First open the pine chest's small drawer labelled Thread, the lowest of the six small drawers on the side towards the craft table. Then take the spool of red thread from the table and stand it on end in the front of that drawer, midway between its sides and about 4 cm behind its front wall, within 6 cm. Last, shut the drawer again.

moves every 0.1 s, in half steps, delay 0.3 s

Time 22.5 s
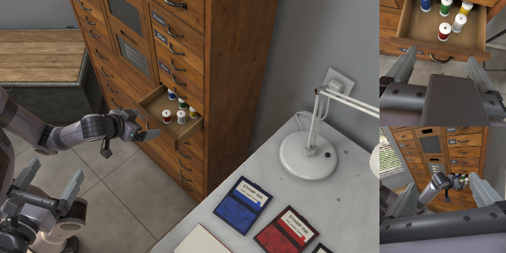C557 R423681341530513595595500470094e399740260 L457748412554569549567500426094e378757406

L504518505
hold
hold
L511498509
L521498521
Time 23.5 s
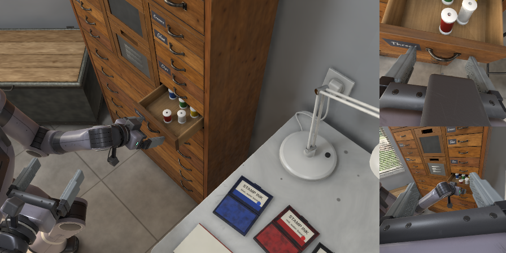C557 R423681341530513595595500470094e399740260 L460760414554567551568500427094e370759405

L563498561500500500500
L553498553
L541498540
L527498530
L519498522
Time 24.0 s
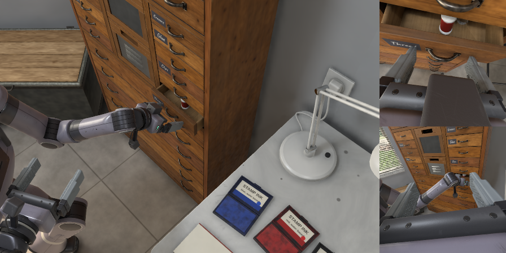C557 R423681341530513595595500470094e399740260 L475761428554568550568500427094e381755411

L513498517
L513498515
L513498515
L512498513
L508498512
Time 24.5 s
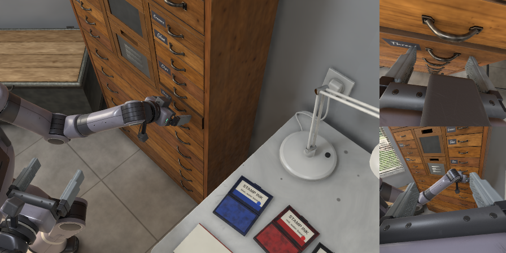C557 R423681341530513595595500470094e399740260 L480761433554568550568500427094e386753413

L507498508
L507498508501500498500
hold
L504498507
L495492497e496502507
L481486485
L460482464
L447476447
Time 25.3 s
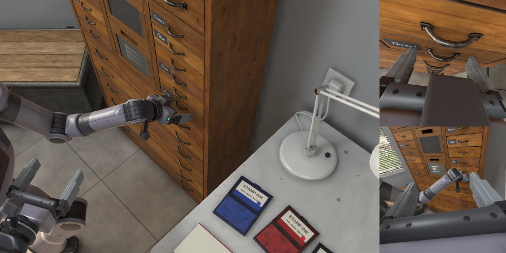C557 R423681341530513595595500470094e399740260 L482761434554568550568500427094e387752413

L442472442
L442474444
L456480456
L471486471
L485492485
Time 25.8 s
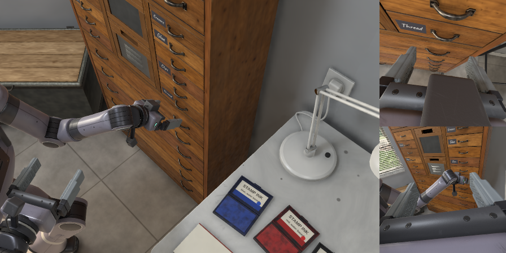C557 R423681341530513595595500470094e399740260 L473756426555567551568500427094e381755410

hold
hold
L500502500
hold
hold
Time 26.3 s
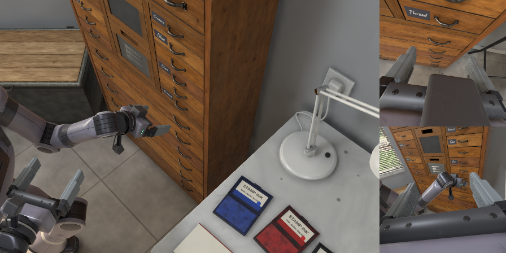C557 R423681341530513595595500470094e399740260 L464751418554567551568500427094e379757407

hold
hold
hold
hold
hold
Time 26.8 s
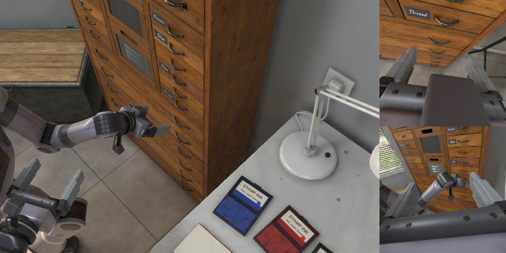C557 R423681341530513595595500470094e399740260 L464752418554567551568500427094e379757407

hold
hold
hold
hold
hold
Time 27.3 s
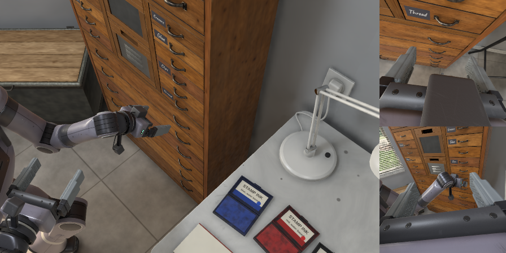C557 R423681341530513595595500470094e399740260 L464752418554567551568500427094e379757407

done
